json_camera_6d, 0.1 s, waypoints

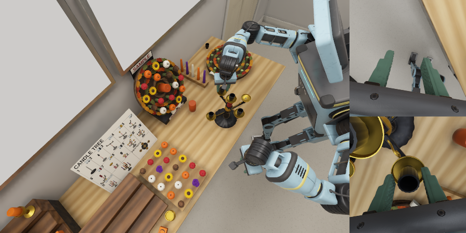R 279 -159 1051, 10 46 88, -99 5 9, 43. L 313 217 805, 10 46 88, -13 -87 47, 44. Base. Camera 1113, -11 -46 -88
{"right": {"position": [0.279, -0.159, 1.051], "rotation": [0.005, 0.887, -0.462, -0.995, 0.052, 0.088], "gripper": 0.043}, "left": {"position": [0.313, 0.217, 0.805], "rotation": [-0.986, 0.167, 0.029, -0.134, -0.872, 0.471], "gripper": 0.044}, "base": [0.000, 0.000, 0.000]}

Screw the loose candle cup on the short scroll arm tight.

{"right": {"position": [0.279, -0.160, 1.051], "rotation": [0.773, 0.521, -0.363, -0.626, 0.718, -0.303], "gripper": 0.043}, "left": {"position": [0.313, 0.217, 0.805], "rotation": [-0.986, 0.167, 0.030, -0.133, -0.872, 0.471], "gripper": 0.045}, "base": [0.000, 0.000, 0.000]}
